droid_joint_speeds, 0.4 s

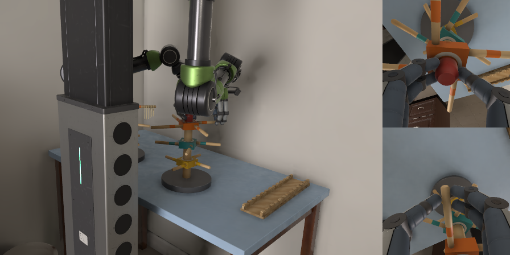R joints -21 -10 117 25 -76 140, 406 -45 245, 0 0 -100, -47 -88 0, 13, tips 0 -15 145, 12 14 146, -12 15 146. L joints -45 -24 132 -4 -68 -162, 282 2 274, -7 -12 -99, 87 -50 0, 23, tips 0 23 145, 12 -17 146, -12 -17 146. Torso joints 817. Base. Camera -688 -888 582, 72 65 -26, 68 -74 4

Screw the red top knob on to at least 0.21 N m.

[0.00, 0.00, 0.00, 0.00, 0.00, 0.00, 0.90, 0.000, 0.000, 0.000, 0.000, 0.000, 0.000, 0.000, 0.000, 0.000, 0.00, 0.00, 0.00, 0.00, 0.00, 0.00, 0.80, 0.000, 0.032, 0.008, 0.000, -0.022, 0.007, 0.000, -0.025, 0.008, 0.000, 0.000, 0.000, 0.000]
